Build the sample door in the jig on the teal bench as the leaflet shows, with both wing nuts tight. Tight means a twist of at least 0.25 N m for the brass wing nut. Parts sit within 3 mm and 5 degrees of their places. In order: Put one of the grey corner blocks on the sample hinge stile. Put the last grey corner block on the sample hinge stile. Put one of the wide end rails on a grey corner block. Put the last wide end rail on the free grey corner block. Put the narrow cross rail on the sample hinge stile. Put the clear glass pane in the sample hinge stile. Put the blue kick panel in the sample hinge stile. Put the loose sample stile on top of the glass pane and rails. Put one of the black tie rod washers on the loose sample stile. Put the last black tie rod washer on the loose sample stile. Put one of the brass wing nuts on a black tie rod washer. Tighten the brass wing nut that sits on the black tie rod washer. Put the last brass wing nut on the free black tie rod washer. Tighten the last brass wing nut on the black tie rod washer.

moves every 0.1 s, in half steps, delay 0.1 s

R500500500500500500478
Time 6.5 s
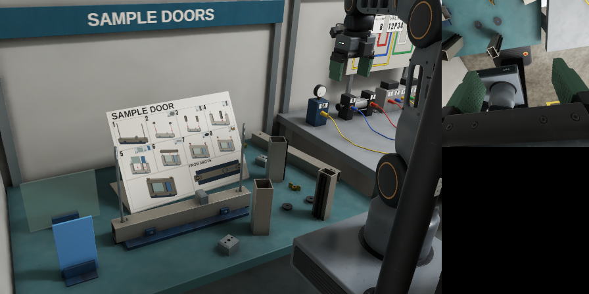C526 R591580522501600499587500549094e602527438

R493508505502498502500
R484520517506494503500
R475534530510490505500
R464546539513488509500
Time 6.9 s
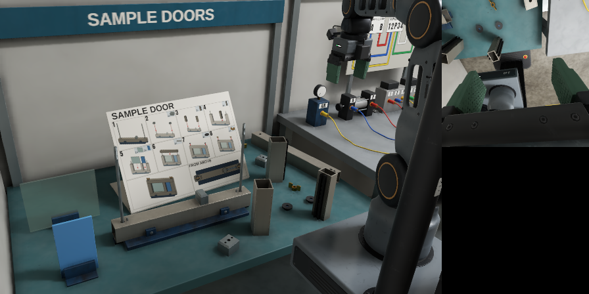C526 R589583524499600502586500551089e602527439

R455560550517484512500
R446572559521480514500
R439578564522478516500
R437578566522478518500
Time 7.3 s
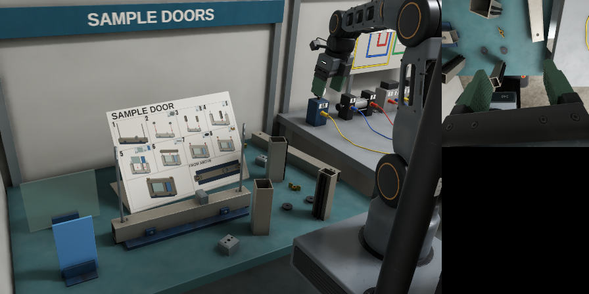C526 R579597536489598514578500562072e601529446

R437578566520478518500
R437580566520476520500
R437578564520476522500
R437578564520478522500
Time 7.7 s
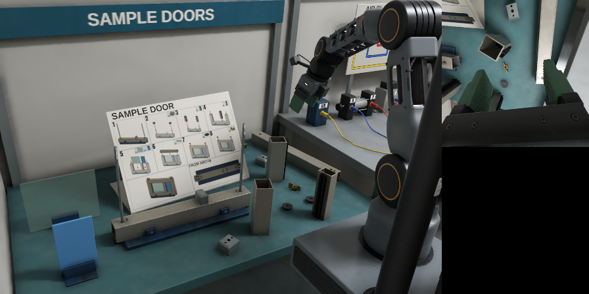C526 R565614550472593524566501575072e597533459

R438578562520478522500
R438578562518478522500
R444574557516480522500
R449568549514482521500
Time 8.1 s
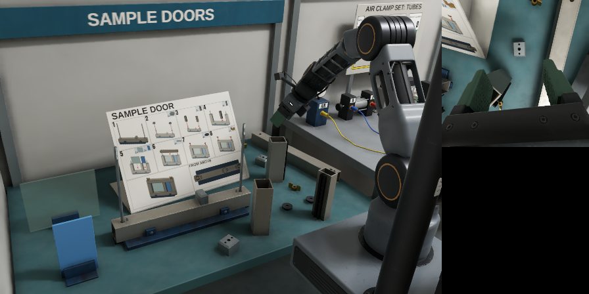C526 R551631563453583529553500585072e592543476

R460558540510484519500
R469550531509486515500
R482540520507492511500
R491530509
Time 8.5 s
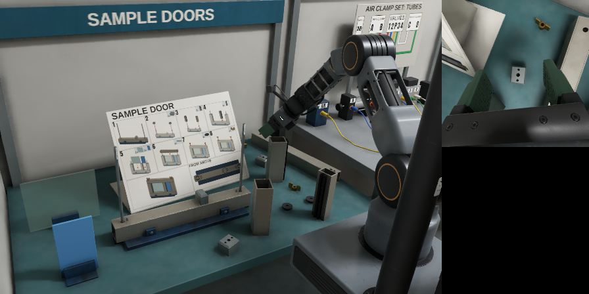C526 R543644570440575528543500590072e589555488

R498518502502498502500
R500508500
hold
hold
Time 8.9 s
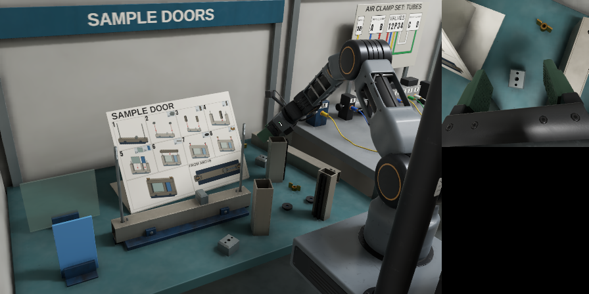C526 R542647571439574528542500591072e589559491

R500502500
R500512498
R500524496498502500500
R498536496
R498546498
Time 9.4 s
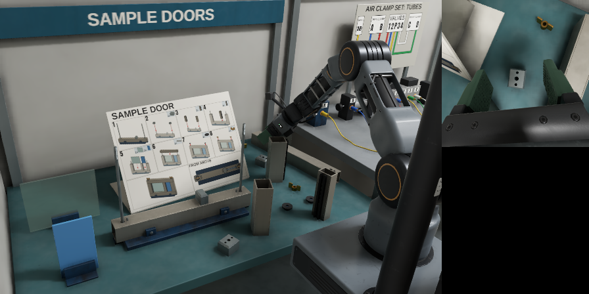C526 R542650570439574528542501591072e589560492

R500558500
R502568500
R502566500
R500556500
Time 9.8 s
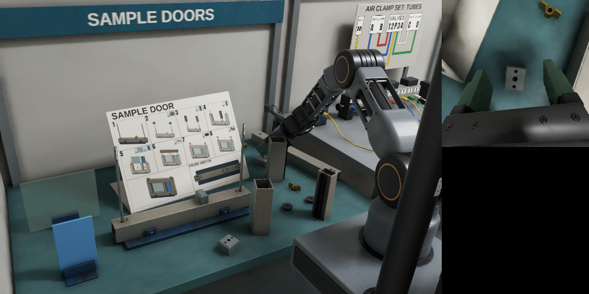C526 R542664570439574528542501591072e587569497

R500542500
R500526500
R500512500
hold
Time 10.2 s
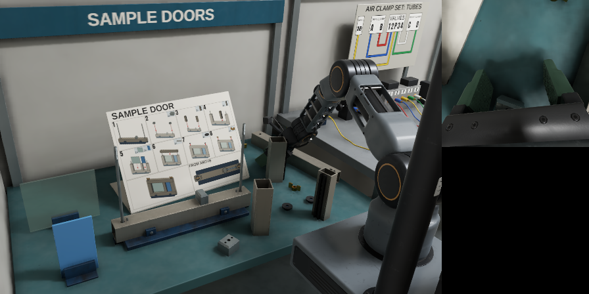C526 R542672570439574528542501591072e587573499

R500500500
hold
R500496500
R500480500
R500462500500498500500
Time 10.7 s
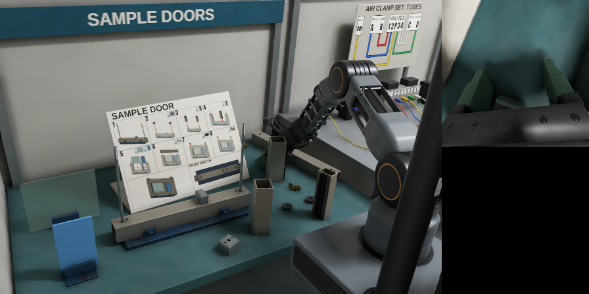C526 R542672570439574528543501590072e587573499

R500448498500492500500
R500442498500484500500
R501452494500466500500
R503468490500450500500
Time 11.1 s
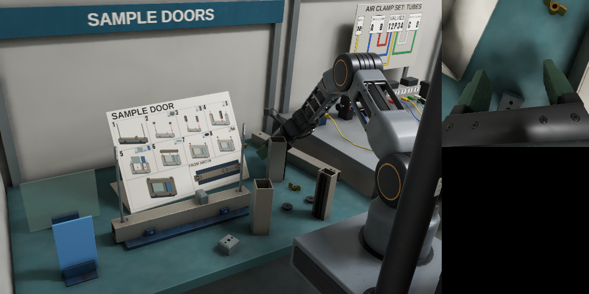C526 R542662570437574524537501593072e588567497

R509480489500444500500
R514482485500444500500
R516486483500444500500
R520490482498444500500
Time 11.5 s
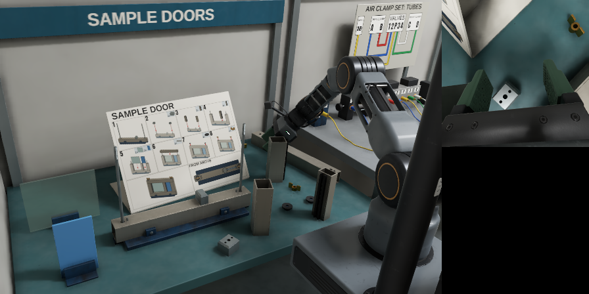C526 R544656567433574498498501600072e591571499

R522496480498444500500
R522500480500444502500
R518510484500442502500
R515518487498446500500
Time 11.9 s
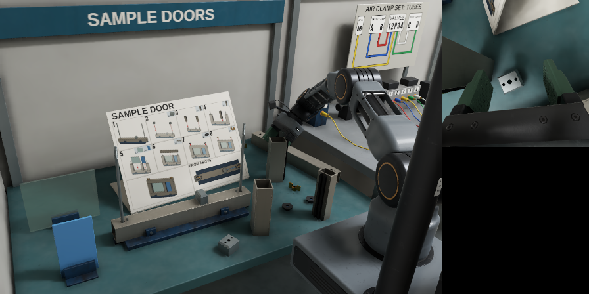C526 R549655563441573467452501588072e591584504

R507524491498464500500
R502524496500484500500
R500514498
hold
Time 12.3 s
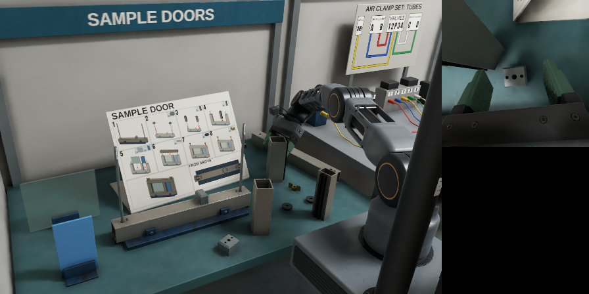C526 R551659561450573454433502574072e590594506

R500500500500500500500
hold
hold
R500500500500500500486
